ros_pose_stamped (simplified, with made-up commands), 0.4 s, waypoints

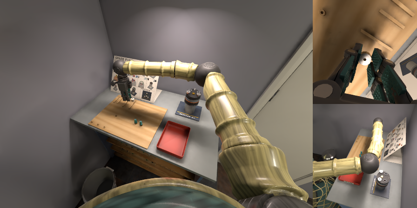R 826 39 970, 0 0 -100, 93 -36 0, 22. Base. Head -13 43. Camera 131 -18 1522, 71 -17 -68, -23 -97 0
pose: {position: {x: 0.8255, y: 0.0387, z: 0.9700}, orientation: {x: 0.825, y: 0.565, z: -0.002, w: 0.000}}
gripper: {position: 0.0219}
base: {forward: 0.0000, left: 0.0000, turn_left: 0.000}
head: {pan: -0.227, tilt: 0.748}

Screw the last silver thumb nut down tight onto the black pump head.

pose: {position: {x: 0.7940, y: -0.0812, z: 1.0317}, orientation: {x: 0.675, y: 0.738, z: -0.003, w: -0.002}}
gripper: {position: 0.0131}
